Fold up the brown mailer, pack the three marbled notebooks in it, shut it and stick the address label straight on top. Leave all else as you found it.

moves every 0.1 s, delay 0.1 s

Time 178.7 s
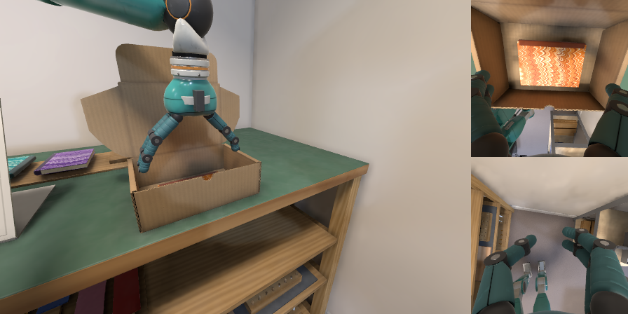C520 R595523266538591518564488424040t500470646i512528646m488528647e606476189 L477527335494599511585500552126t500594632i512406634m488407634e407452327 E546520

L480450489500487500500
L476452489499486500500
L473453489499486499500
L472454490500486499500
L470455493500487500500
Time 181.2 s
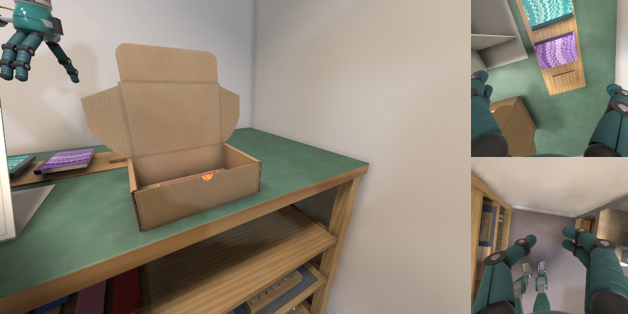C520 R595523266539590518564488424040t500470646i512528646m488528647e606476189 L385505370491600497473500596126t500595632i512406634m488406634e382439298 E546520

L487553509500487501500e508510518
L488553510500487500500
L489550509500487500500
L493530506501492500500
L497510501
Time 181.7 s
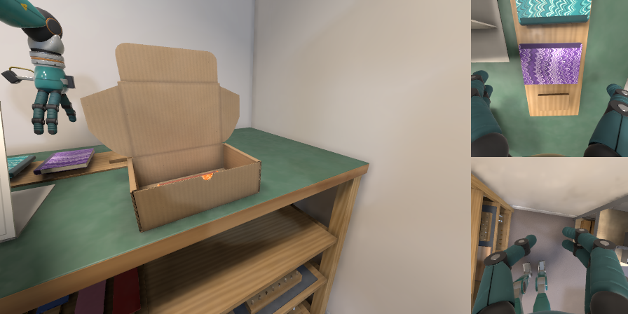C520 R595523266538591518564488424040t500470646i512528646m488528647e606476189 L379528375491599494453501588126t500595632i512406634m488406634e387445308 E546520

hold
hold
hold
hold
L501522500500499500500
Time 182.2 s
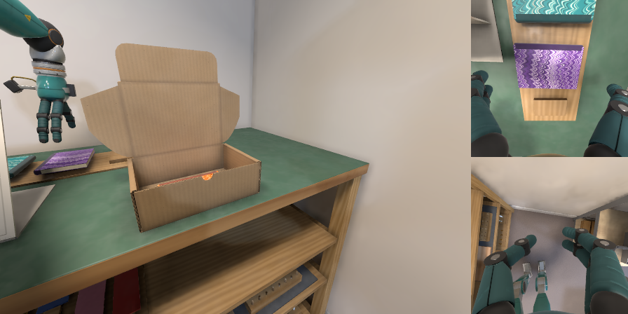C520 R595523266538591518564488424040t500470646i512528646m488528647e606476189 L379529375491599495453500588126t500595632i512406634m488406634e387444307 E546520

L501542499500498500500
L500543498
L499532499500499500500
L499518500
L500506500
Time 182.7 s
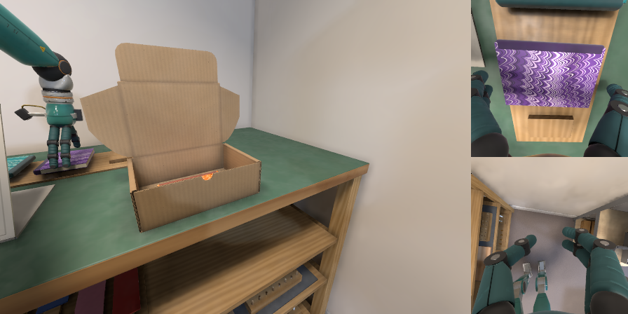C520 R595523266538591518564488424040t500470646i512528646m488528647e606476189 L379547374491599495451500587126t500595632i512406634m488406634e391449314 E546520

hold
hold
Lt500497503i500503501m500504502
Lt500489508i500511507m500511508
Lt500489509i500511508m500511508
Lt500489508i500512508m500513508
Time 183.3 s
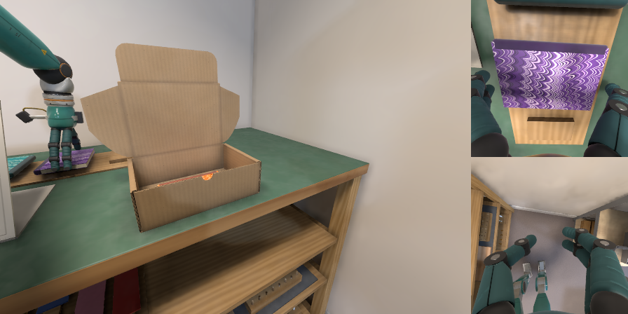C520 R595523266538591518564488424040t500470646i512528646m488528647e606476189 L379547374491599495451500587126t500589637i512412638m488412638e390449314 E546520

Lt500489507i500512507m500507504
Lt500494503i500506504m500502501
Li500503501m500504502
Lt500488505i500510504m500512505
Lt500479507i500518506m500519507
Lt500477507i500519506m500520507
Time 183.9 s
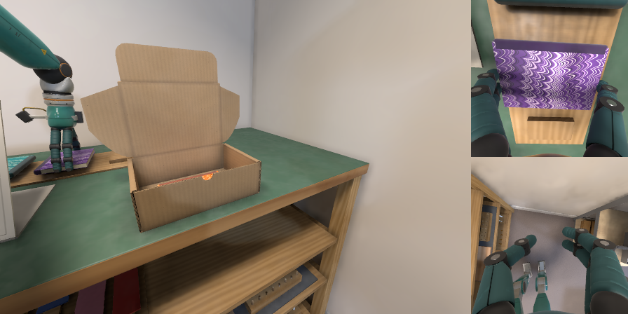C520 R595523266538591518564488424040t500470646i512528646m488528647e606476189 L379547374491599495451500587126t500581642i512420643m488419643e390449314 E546520

Lt500477508i500519507m500520507
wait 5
L500498500
L500486500
L501472501
L506463504
L513460508500501500500
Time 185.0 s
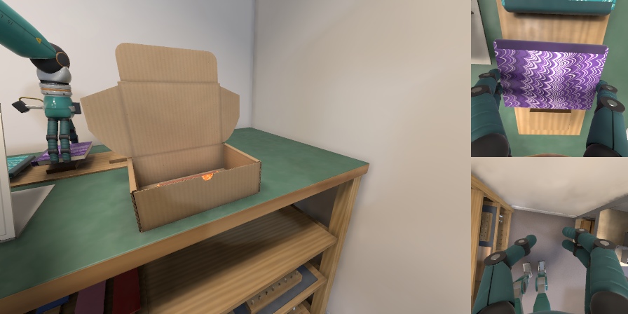C520 R595523266538591518564488424040t500470646i512528646m488528647e606476189 L380537375491599495451500587126t500581642i512420643m488420643e388446310 E546520

L520458512500506500500
L525457515500511499500
L528458517501513498500
L530458518502513497500
L530458518502513496500
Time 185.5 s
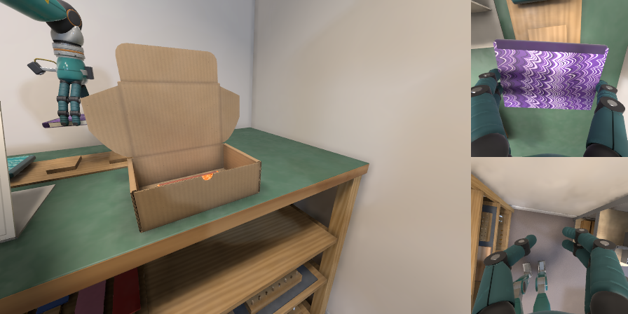C520 R595523266538591518564488424040t500470646i512528646m488528647e606476189 L393514383493600498467499594126t500581642i512420643m488420643e389444311 E546520

L530457518502513496500
L531458516503513495500
L532459511504513494500
L533463496505512494500
L533469480505512494500e485495483
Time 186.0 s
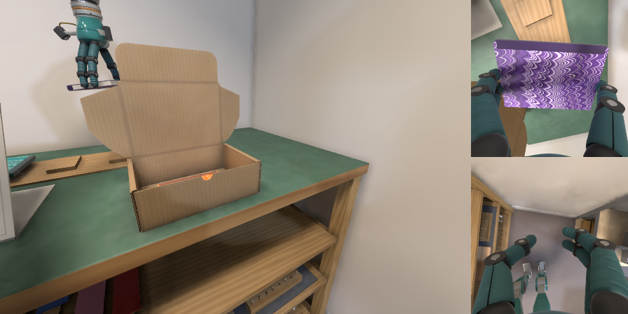C520 R595523266538591518564488424040t500470646i512528646m488528647e606476189 L410492389503600505490496599126t500581642i512420643m488420643e392444313 E546520

L532476466505513494500
L529483457505513494500
L526487453505512495500
L525486453505512495500
L524484452504513495500
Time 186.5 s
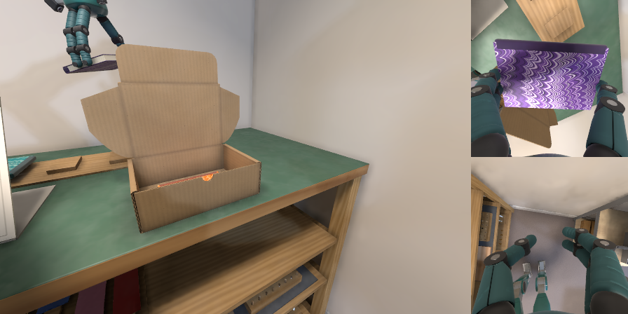C520 R595523266538591518564488424040t500470646i512528646m488528647e606476189 L426483368515598514513485598126t500581642i512420643m488420643e380442297 E546520

L522482452504513496500e484504473
L520481452505512498500e486506477
L520481452504512499500e490505482
L524483454503512500500e494503489
L530487456503512502500t500476508i500517506m500520507e500501500
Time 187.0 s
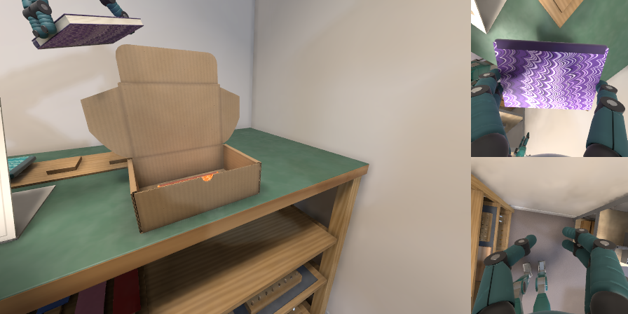C520 R595523266538591518564488424040t500470646i512528646m488528647e606476189 L438473342521596518534475591126t500581642i512420643m488420643e374444286 E546520

L537493461502512504500e506498513
L542501466501513506500e514495526
L545513475500513507500e522493537
L543524483499512509500
L536535494498513510500
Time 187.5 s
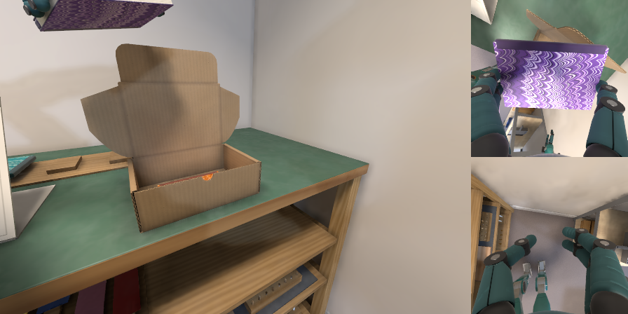C520 R595523266539591518564488424040t500470646i512528646m488528647e606476189 L459476326513598517556478580126t500581642i512420643m488420643e382442300 E546520

L528544504498513511500
L522548509498513511500
L519549511497513510500
L518550513498513508500
L517550513498512507500
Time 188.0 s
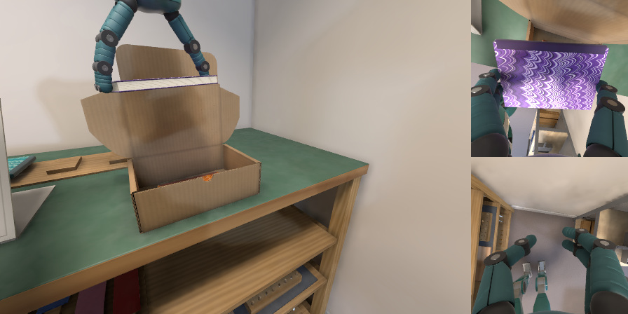C520 R595523266538591518564488424040t500470646i512528646m488528647e606476189 L472502331497599512577495564126t500581642i512420643m488420643e398445319 E546520

L517550512499513505500
L515550511500512503500
L511551510500507501500
L507552509500503500500e513517511
L502553508e509516508
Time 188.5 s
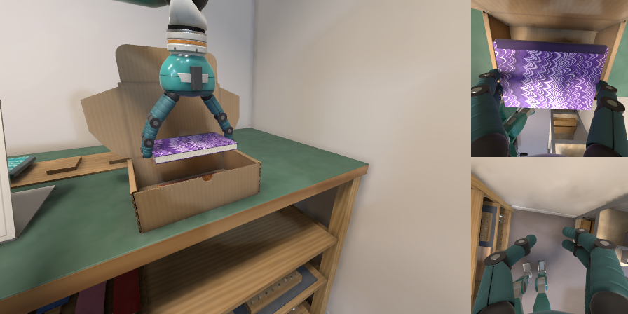C520 R595523266538591518564488424040t500470646i512528646m488528647e606476189 L478530337493599510586501551126t500581642i512420643m488420643e409456329 E546520

L499550506e508518507
L498536503e505512504
L499522501e503509503
L501504502
hold
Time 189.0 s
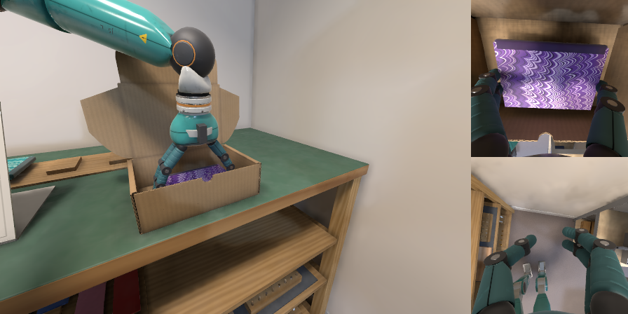C520 R595524266538591518564488424040t500470646i512528646m488528647e606476189 L478547338493599511586500550126t500581642i512420643m488420643e412462331 E546520

hold
L500499500
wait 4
L499499500
hold
hold
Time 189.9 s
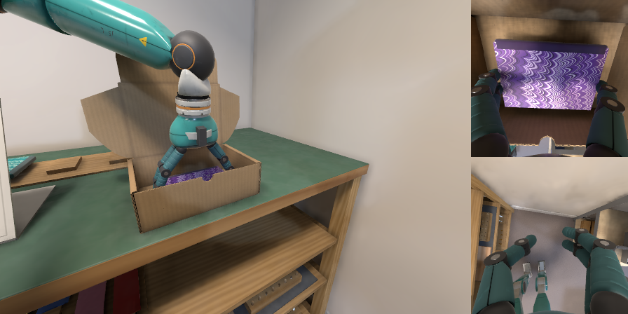C520 R595523266538591518564488424040t500470646i512528646m488528647e606476189 L478547338493599511586500550126t500581642i512420643m488420643e412462331 E546520

hold
L500501500t500488505i500508503m500510504
L500503500t500501500i500500501m500500501
Lt500501499i500499499m500499499
L501497499t500502498i500498498m500498498
L502477497t500503497i500497497m500497497
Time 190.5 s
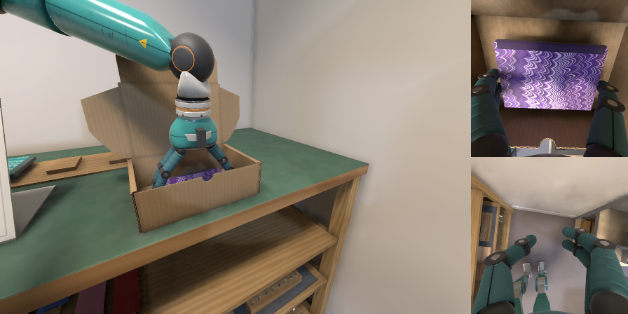C520 R595523266538591518564488424040t500470646i512528646m488528647e606476189 L478547338493599511586500550126t500583641i512418642m488418642e412462331 E546520

L502456495t500508494i500492494m500492494
L500445494t500511492i500488492m500489493
L498445492500499500500m500491494
L494446492500494500500
L490447492500489500500
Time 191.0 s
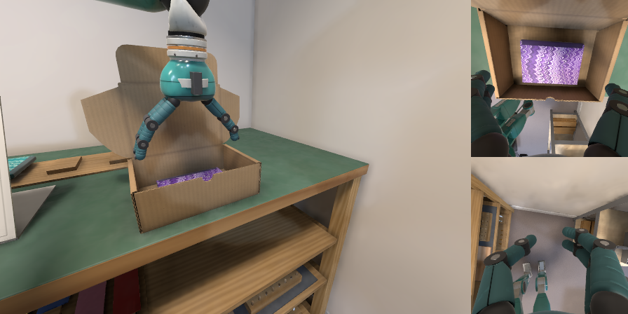C520 R595524266538591518564488424040t500470646i512528646m488528647e606476189 L476517334494599511583499556126t500595632i512406634m488407634e407452326 E546520

L486448492500487500500
L482449492500487499500
L477451494501487498500
L473453496501487497500
L468457499501487497500
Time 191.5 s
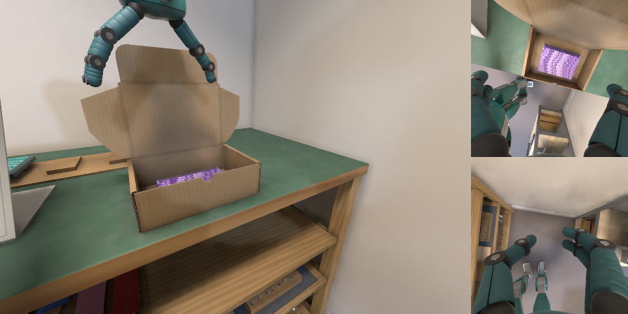C520 R595524266538591518564488424040t500470646i512528646m488528647e606476189 L466493331495599512569495572126t500595632i512406634m488406634e396444316 E546520

L463460502501487497500e472494470
L458466507501487497500
L455474512501487497500
L454485520501487497500
L455496527500487497500
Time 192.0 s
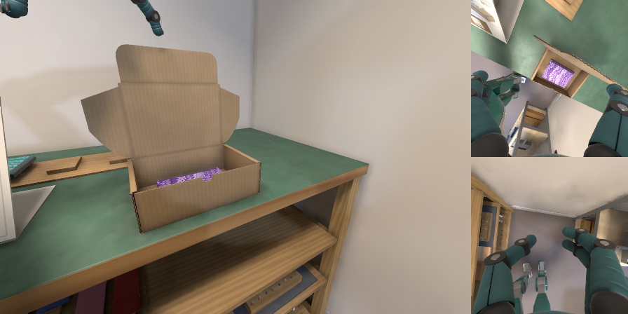C520 R595524266538591518564488424040t500470646i512528646m488528647e606476189 L444477336499599513549490587126t500595632i512406634m488406634e381442298 E546520

L459508533500487498500e488502480
L463517537500487498500e493503488
L468521540500487498500e498501497
L472522542500487499500e503499506
L478523545500487499500e508500515
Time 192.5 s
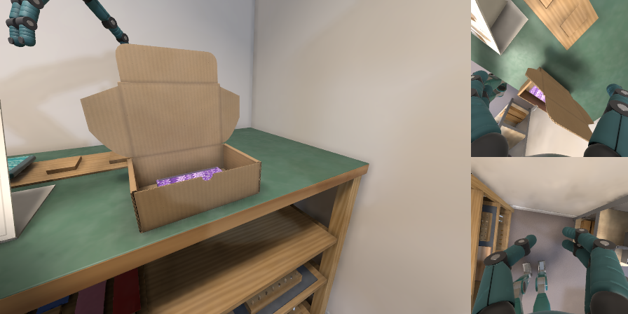C520 R595523266538591518564488424040t500470646i512528646m488528647e606476189 L424485356500599511526490596126t500595632i512406634m488406634e378442293 E546520

L480526545499487500500
L473527534499487500500
L463528520498487501500
L455528506498487501500
L453526497498487501500
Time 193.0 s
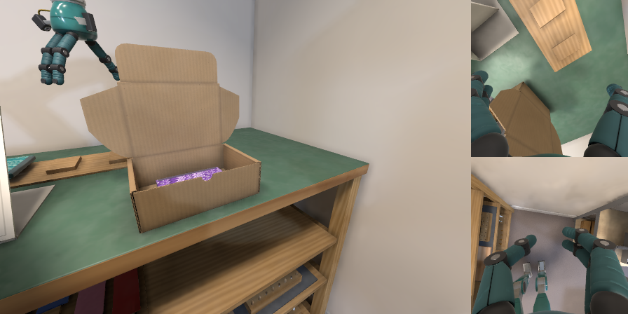C520 R595523266538591518564488424040t500470646i512528646m488528647e606476189 L407499370498600506502494600126t500595632i512406634m488406634e380441297 E546520

L452524492498487502500e492501486
L452525491498486503500e493502488
L452525491497487502500e495501491
L451524491497487502500e496500494
L451524490498487502500e497501496
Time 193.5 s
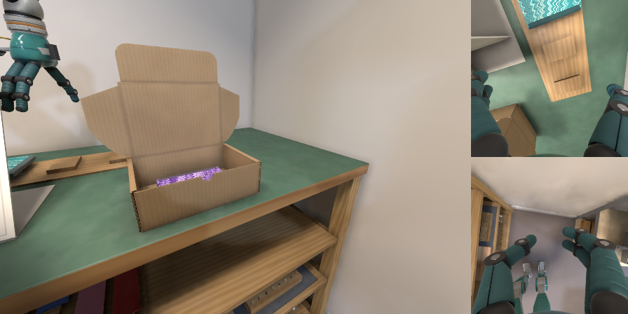C520 R595523266538591518564488424040t500470646i512528646m488528647e606476189 L380513365494600500478498597126t500595632i512406634m488406634e377442291 E546520

L452524490498487503500e498502499
L452524490498487502500e499505502
L452524491499487501500
L451525491499487501500
L454522491500487501500
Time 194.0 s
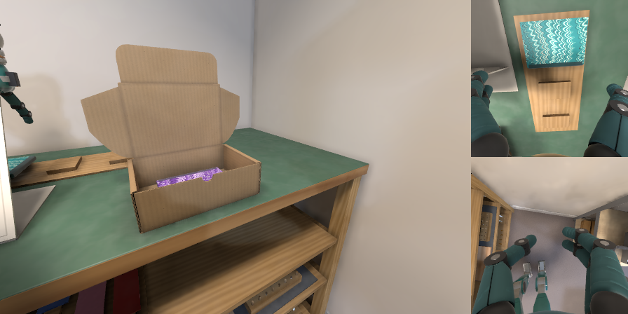C520 R595524266538591518564488424040t500470646i512528646m488528647e606476189 L354526360492600495455501589126t500595632i512406634m488406634e377445293 E546520

L471513494500492501500
hold
hold
L500500500
hold
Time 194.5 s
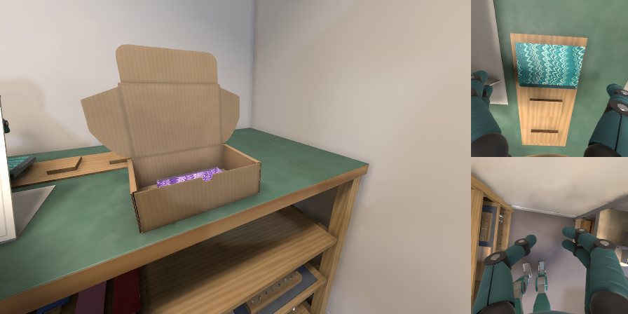C520 R595523266538591518564488424040t500470646i512528646m488528647e606476189 L347529358491599494448500586126t500595632i512406634m488406634e377446295 E546520

L500504500
L501522500
L501541500e504513513
L501543501e505515515
L500534501e509509517
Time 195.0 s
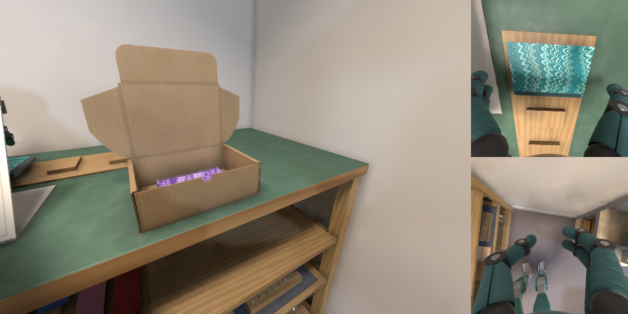C520 R595524266538591518564488424040t500470646i512528646m488528647e606476189 L347543358491599494449501586126t500595632i512406634m488406634e379451300 E546520

L499518500e508503513
L499505499e504499505
hold
hold
Lt500496504i500504503m500505503
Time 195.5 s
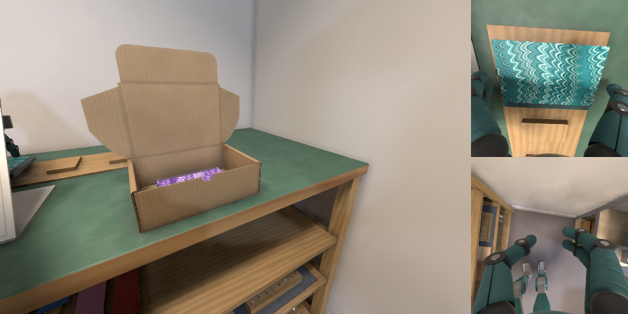C520 R595523266538591518564488424040t500470646i512528646m488528647e606476189 L347547358491599495449500586126t500595632i512406634m488406634e381451303 E546520

Lt500488509i500512508m500512509
L500500500t500487510m500512509
Lt500485509i500512507m500513508
Lt500493504i500511507m500507504
Li500501501
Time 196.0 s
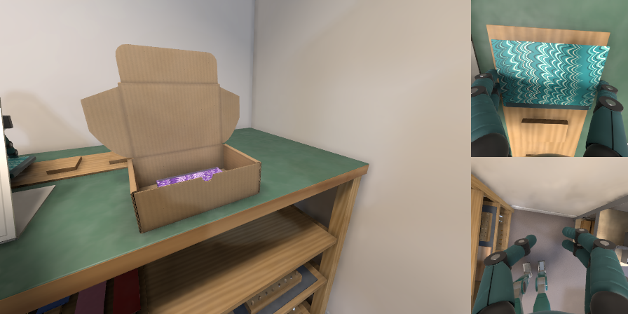C520 R595523266538591518564488424040t500470646i512528646m488528647e606476189 L347547358491599494449500586126t500582642i512418642m488417642e381451303 E546520

Lt500488505i500506502m500511505
Lt500478507i500513504m500518506
Lt500475508i500516505m500521507
Li500516506
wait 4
L500498500
L501486500
L502472501
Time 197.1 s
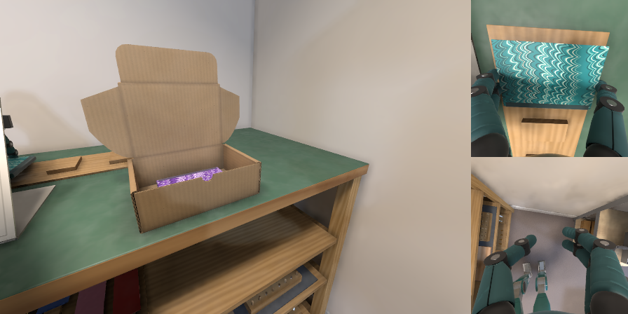C520 R595523266538591518564488424040t500470646i512528646m488528647e606476189 L347545358491599494449500586126t500580643i512419642m488419642e380450302 E546520

L510464502
L521463504500501500500
L532465507500505500500
L540467509501510499500e497490487
L544469509501512498500e497493489
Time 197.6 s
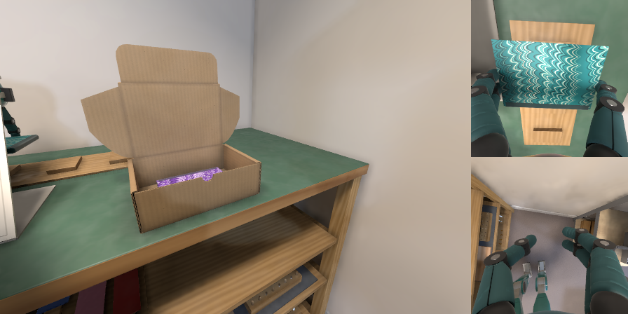C520 R595523266538591518564488424040t500470646i512528646m488528647e606476189 L357528360491599495453500588126t500580643i512419642m488419642e378443294 E546520

L545469509502513498500e498495492
L545469509502513497500e499495495
L546471510503512496500e500497498
L546470510504512495500m500521508e500498499
L545470509504512495500e501499502
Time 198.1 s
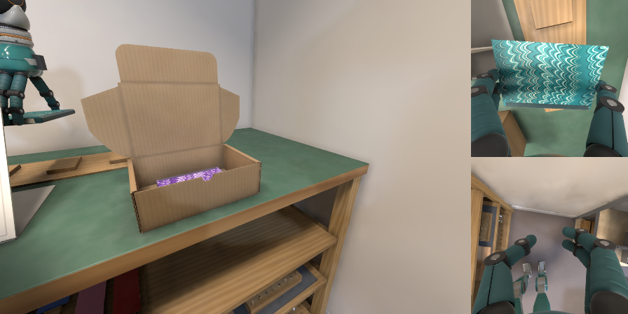C520 R595523266538591518564488424040t500470646i512528646m488528647e606476189 L384510366496600503477496597126t500580643i512419642m488419642e377441291 E546520

L545470509504512495500e502500504
L545470509505512495500e503501506
L545470509505513495500e504502508
L545469509506513495500e504502510
L544469506506512496500e504502510
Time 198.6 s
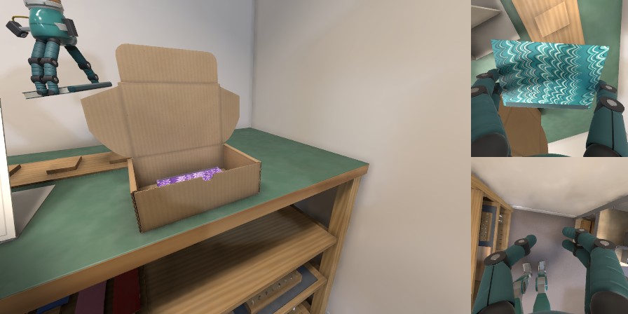C520 R595523266538591518564488424040t500470646i512528646m488528647e606476189 L409494371506599512499488599126t500580643i512419642m488418642e379441294 E546520

L543468502506512496500
L540466494506512497500
L536464485506512497500
L533468474505511498500
L531473464505511499500
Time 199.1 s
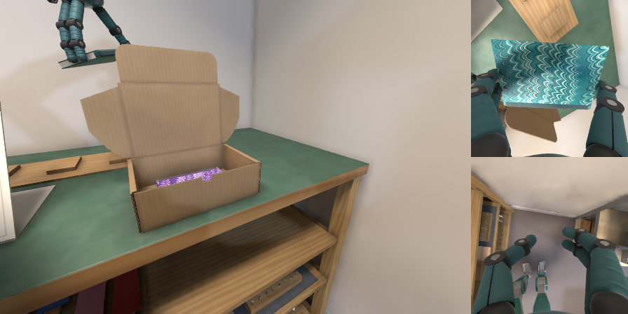C520 R595523266538591518564488424040t500470646i512528646m488528647e606476189 L428478368514597520518478596126t500580643i512419642m488418642e379441296 E546520

L529479458505512500500t500478507m500522507e493503489
L528484456504512501500e494504492
L531489456503512502500e498502498
L534492459502512503500e504500507
L540498464500512505500e513499522
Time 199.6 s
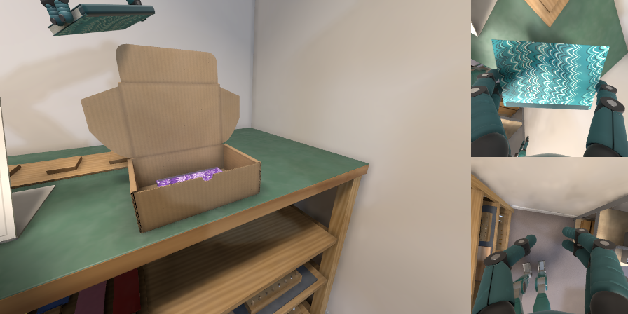C520 R595523266538591518564488424040t500470646i512528646m488528647e606476189 L444468346517595525539470587126t500580642i512419642m488419642e378442293 E546520

L545504470499512506500
L549510476498512508500
L548517481497512509500
L542527487496512510500
L534538492496512510500
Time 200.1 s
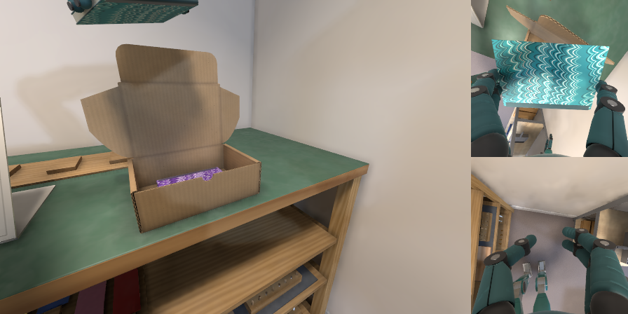C520 R595523266538591518564488424040t500470646i512528646m488528647e606476189 L469473332508598520561479577126t500580642i512419642m488419642e396442316 E546520

L523547499496512509500
L512552504496512508500
L506553507496513507500
L504553508497513506500
L503554508498512504500
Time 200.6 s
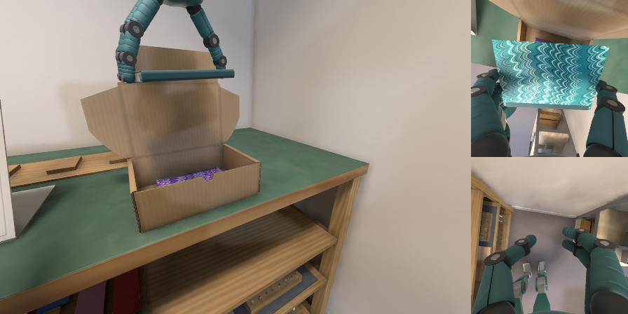C520 R595523266538591518564488424040t500470646i512528646m488528647e606476189 L478503333495599512580497560126t500580642i512419642m488419642e406449325 E546520

L503554508499511503500e506511508
L502553507500507501500
L501552507
L498553507
L497551507
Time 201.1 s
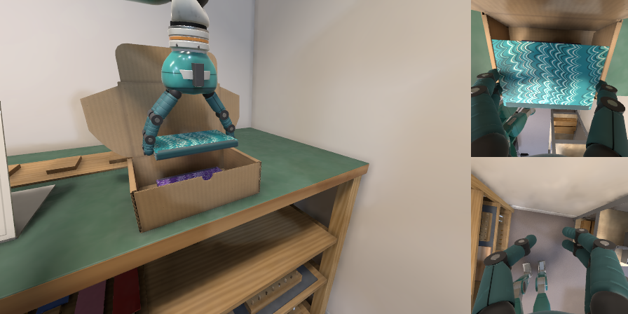C520 R595523266538591518564488424040t500470646i512528646m488528647e606476189 L478529337493599511586500551126t500580642i512420642m488419642e409457329 E546520

L498537504
L499520501
L500507500500500500500
L500502499
hold
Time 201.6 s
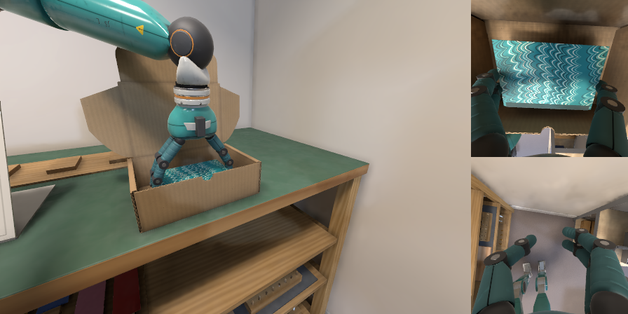C520 R595523266538591518564488424040t500470646i512528646m488528647e606476189 L478543338493599511586500551126t500580642i512420642m488419642e410462331 E546520

hold
L500501501t500489504i500507503m500511504
L500502501t500501500i500500501m500500501
L500502500t500501499i500498499m500498499
L500497499t500502498i500497498m500498498
L501482498t500503498i500496497m500497497
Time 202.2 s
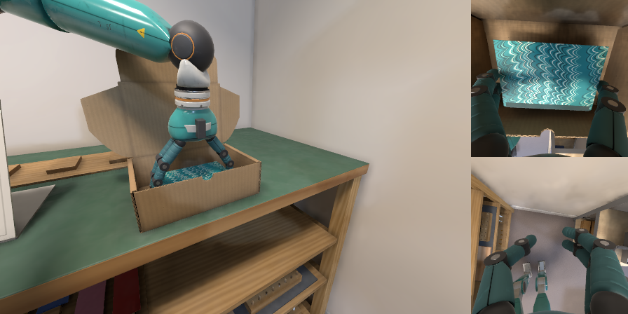C520 R595523266538591518564488424040t500470646i512528646m488528647e606476189 L478544338493599511586500551126t500583641i512418642m488417642e410462331 E546520

L502467496t500509494i500492494m500492494
L504460493t500511492i500490493m500489493
L506461490500501500500t500509493
L511469482501507500500
L515478473502514500500
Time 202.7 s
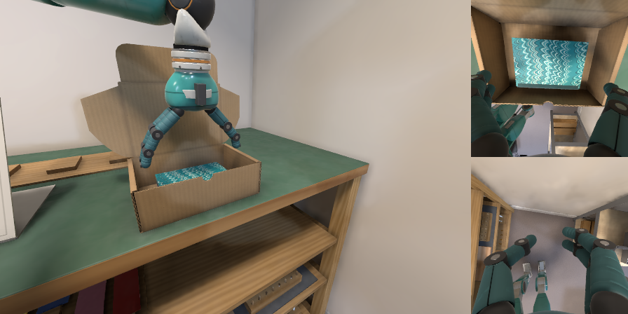C520 R595523266538591518564488424040t500470646i512528646m488528647e606476189 L481525333494599512588499547126t500594632i512407634m488406634e410456329 E546520

L521489469502517500500
L525496469502518500500e529505512
L530500473503518500500e537509514
L534500477503518500500i500499500
L537502481502518500500
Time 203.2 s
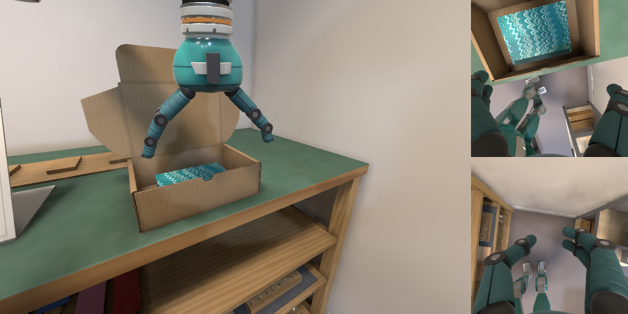C520 R595524266538591518564488424040t500470646i512528646m488528647e606476189 L495522318499598518599498516126t500595632i512406634m488406634e427460336 E546520

L539500485502517499500
L539501485502517499500
L539502485503518499500
L539502486503518499500
L540501486502518499500
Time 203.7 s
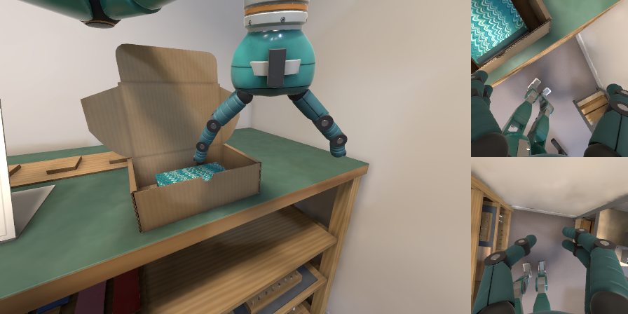C520 R595523266538591518564488424040t500470646i512528646m488528647e606476189 L517523310507597522598497483126t500595632i512406634m488406634e450466338 E546520

L539501486502517499500e538502495
L539501486503517499500
L539501486503518499500
L539502485502518499500
L539501486502518499500
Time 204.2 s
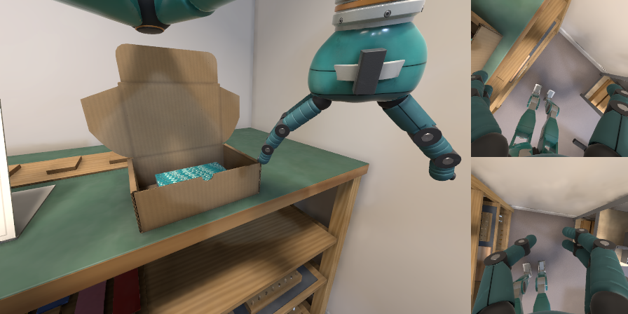C520 R595523266538591518564488424040t500470646i512528646m488528647e606476189 L536523303514596523589498454126t500595632i512406634m488406634e470468334 E546520

L539501486503518499500
L539501486503517499500
L536501487502516499500
L522501492501510499500
L507500497501504499500
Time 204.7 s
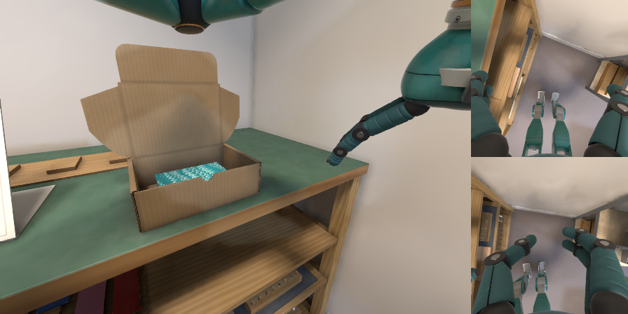C520 R595523266538591518564488424040t500470646i512528646m488528647e606476189 L556524296521595521571500429126t500595632i512406634m488406634e484469328 E546520

hold
hold
hold
B501499504
B502497511
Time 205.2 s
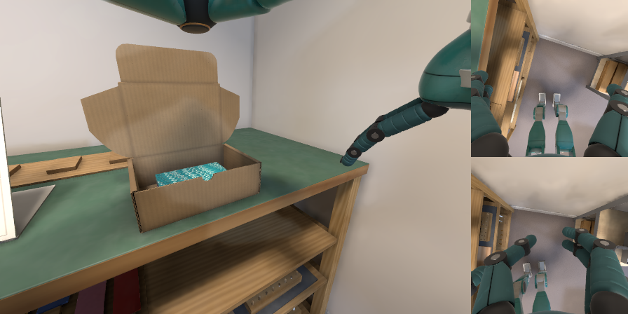C520 R595523266538591518564488424040t500470646i512528646m488528647e606476189 L557524296522595522570500428126t500595632i512406634m488406634e484469328 E546520

B503495519
B504493527
B505491534
B507489541
B508488548
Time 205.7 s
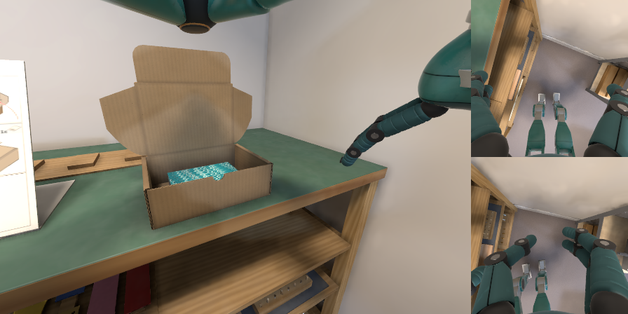C520 R595523266538591518564488424040t500470646i512528646m488528647e606476189 L557524296522595522570500428126t500595632i512406634m488406634e484469328 E546520

B509486555
B510485561
B511484565
B512482570
B513481575
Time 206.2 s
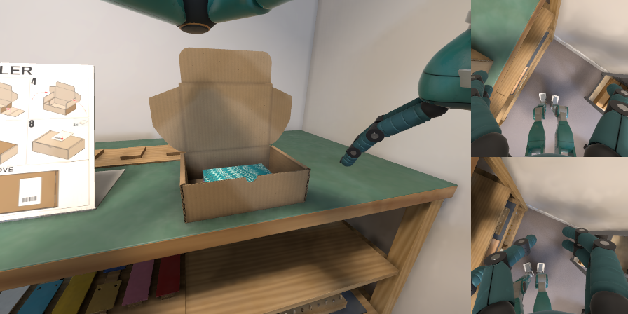C520 R595523266538591518564488424040t500470646i512528646m488528647e608476192 L557524296522595522570500428126t500595632i512406634m488406634e482469328 E546520

B513481578
B514480580
B514479582
B514479584
B514479585
